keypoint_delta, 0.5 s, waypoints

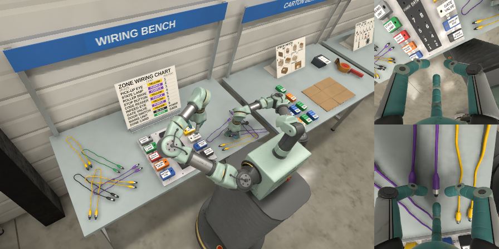R 429 1313 998, 0 100 0, -25 0 -97, 36, tips 0 -27 133, 22 13 133, -22 12 133. L 132 993 790, 0 100 0, 82 0 58, 34, tips 0 25 146, 21 -12 147, -21 -13 147. Base. Camera 1332, 7 77 63, 100 -9 0

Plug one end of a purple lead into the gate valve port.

R500500500497500490503500510t500506499i494496498m506496498 L500500500496500498504500503t500500500i500500500m500500500 B500500500
